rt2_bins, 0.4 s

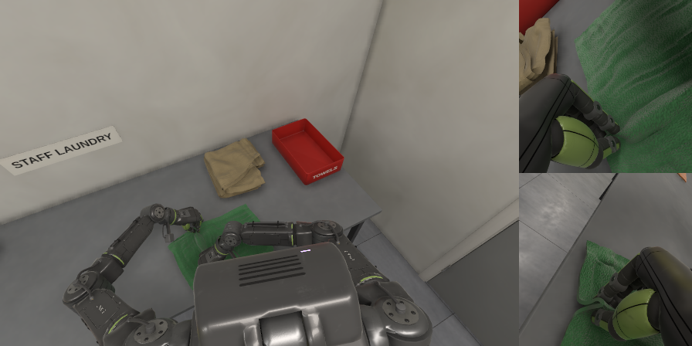R 319 197 22, -1 0 -100, -36 93 1, 2, tips 14 36 125, 20 53 126, 3 52 126, -12 48 121, -27 49 109. L 506 278 22, 1 -1 -100, -43 91 -1, 0, tips 15 -36 125, 22 -51 126, 2 -51 126, -13 -47 122, -28 -49 109. Base. Camera -14 16 973, 64 -2 -77, -8 -100 -4

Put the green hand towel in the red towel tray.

0 128 123 152 128 128 128 255 128 128 128 128 128 128 128 128 128 128 128 128 128 128 128 130 123 154 128 128 128 255 128 128 128 128 128 128 128 128 128 128 128 128 128 128 128 128 128 128
